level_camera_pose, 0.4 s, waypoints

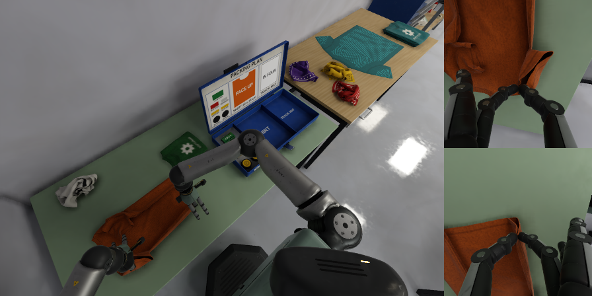R -120 984 285, 8 99 -9, 65 -12 -75, 0, tips 0 -10 145, 23 89 140, 0 7 148, -23 78 145. L -354 941 44, -14 99 8, 65 15 -75, 0, tips 0 10 146, 23 -85 143, 0 -7 148, -23 -85 143. Base. Camera 1053, 2 85 52, 100 -3 0
R470746321508599491565488425000t500500500i500500500m500500500r500500500 L411735261486599508565515425000t500500500i500500500m500500500r500500500 B500500500

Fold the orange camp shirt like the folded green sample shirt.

R466746326510599490565485425000t500518491m500472483 L402735271484598511564519426000t500481491i500496497m500529484r500496497
